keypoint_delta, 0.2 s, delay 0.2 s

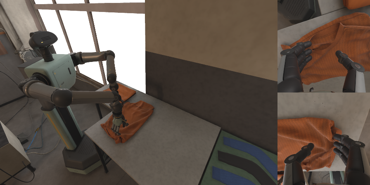R -173 827 655, -1 100 1, -59 0 -80, 54, tips 0 -37 144, 23 35 146, 0 35 146, -23 35 146. L -226 827 899, 1 100 0, 87 0 50, 66, tips 0 43 145, 23 -41 147, 0 -41 147, -23 -41 147. Base. Camera 924, -2 59 81, 100 4 0

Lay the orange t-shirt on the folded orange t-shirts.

R521503503504499503499499496t500498500i500502500m500502500r500503500 L481499468497500513503500487i500499500m500499500r500499500 B500500500
